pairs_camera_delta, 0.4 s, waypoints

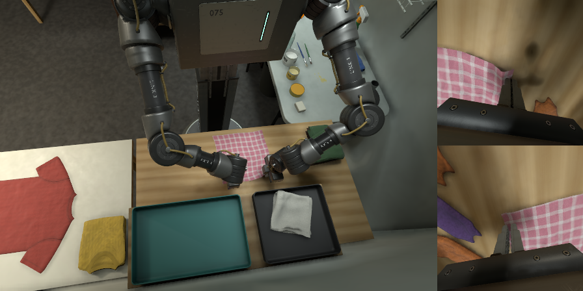R 50 155 1029, -3 38 93, -16 -92 37, 6. L 224 132 1049, -7 38 92, 16 92 -37, 2. Base. Camera 1831, 5 -38 -92

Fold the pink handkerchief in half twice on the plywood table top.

R: position x=+0 y=+0 z=-3 rotation rx=+0.1 ry=+0.0 rz=+0.0 grip=+21 | L: position x=+0 y=+0 z=+0 grip=+4 | base forward=+0 left=+0 turn_left=+0.0
